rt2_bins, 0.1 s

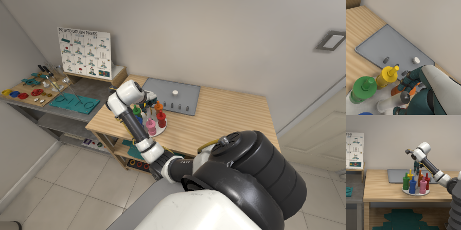R 482 -288 142, 0 0 -100, 48 -88 0, 31, tips 14 23 124, 24 68 125, 6 68 125, -10 41 58, -22 42 52. Base. Head -44 50. Camera 52 -56 648, 45 -45 -77, -70 -72 1

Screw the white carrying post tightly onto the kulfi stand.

0 128 128 128 128 128 164 166 128 128 128 128 128 128 128 128 128 128 128 128 128 127 129 128 128 128 128 128
